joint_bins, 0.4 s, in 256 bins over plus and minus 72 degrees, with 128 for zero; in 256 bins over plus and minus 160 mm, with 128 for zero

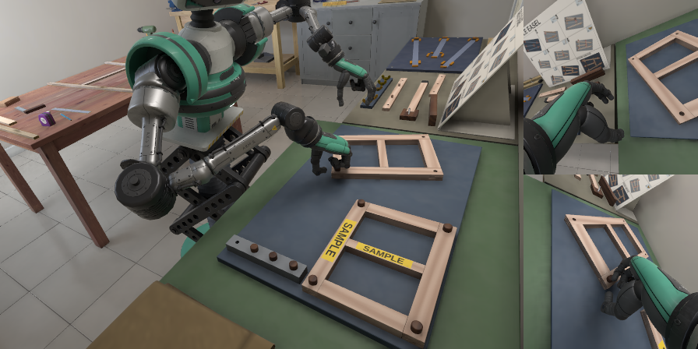R joints 34 58 -30 128 58 -66 9, 454 -152 36, 2 1 -100, 76 65 3, 13, tips 17 27 106, 18 65 105, 6 44 74, -10 40 65, -22 40 59. L joints 119 68 -114 137 52 -67 92, 459 165 93, 4 -18 -98, -98 -18 -1, 64, tips 15 -7 124, 24 -86 125, 7 -86 125, -10 -41 66, -21 -39 60. Torso joints 190. Base. Camera 603 -828 519, -38 73 -56, 92 37 -13

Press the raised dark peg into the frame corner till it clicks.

131 128 129 129 131 125 129 43 129 128 127 127 130 130 128 128 128 128 128 128 128 128 128 128 128 128 128 128 128 128 170 128 128 128 128 128 128 128 128 128 128 128 128 128 128 128 128 128 128 128
